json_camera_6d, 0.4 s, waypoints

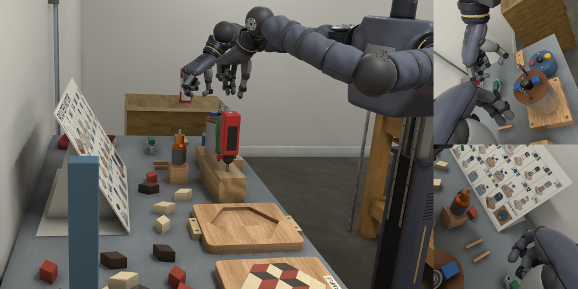R -59 -142 1566, -8 95 29, -76 13 -64, 22, tips 16 21 107, 17 72 108, 6 43 74, -10 40 66, -21 39 59. L 51 -144 1397, -7 96 29, 52 28 -81, 33, tips 14 -23 124, 24 -70 125, 7 -70 125, -10 -40 66, -21 -39 59. Base. Camera 509, 7 -96 -28
{"right": {"position": [-0.059, -0.142, 1.566], "rotation": [0.650, 0.270, -0.710, -0.756, 0.130, -0.642], "gripper": 0.022, "thumb": [0.016, 0.021, 0.107], "index": [0.017, 0.072, 0.108], "middle": [0.006, 0.043, 0.074], "ring": [-0.010, 0.040, 0.066], "little": [-0.021, 0.039, 0.059]}, "left": {"position": [0.051, -0.144, 1.397], "rotation": [0.851, -0.095, 0.517, 0.521, 0.279, -0.806], "gripper": 0.033, "thumb": [0.014, -0.023, 0.124], "index": [0.024, -0.070, 0.125], "middle": [0.007, -0.070, 0.125], "ring": [-0.010, -0.040, 0.066], "little": [-0.021, -0.039, 0.059]}, "base": [0.000, 0.000, 0.000]}

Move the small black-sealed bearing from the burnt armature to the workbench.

{"right": {"position": [0.004, -0.149, 1.540], "rotation": [0.804, 0.222, -0.551, -0.590, 0.184, -0.786], "gripper": 0.018, "thumb": [0.016, 0.023, 0.106], "index": [0.018, 0.066, 0.107], "middle": [0.006, 0.044, 0.072], "ring": [-0.010, 0.040, 0.064], "little": [-0.022, 0.039, 0.057]}, "left": {"position": [0.051, -0.144, 1.397], "rotation": [0.850, -0.094, 0.518, 0.522, 0.279, -0.806], "gripper": 0.033, "thumb": [0.015, -0.023, 0.124], "index": [0.024, -0.070, 0.125], "middle": [0.007, -0.071, 0.125], "ring": [-0.010, -0.041, 0.066], "little": [-0.021, -0.039, 0.060]}, "base": [0.000, 0.000, 0.001]}
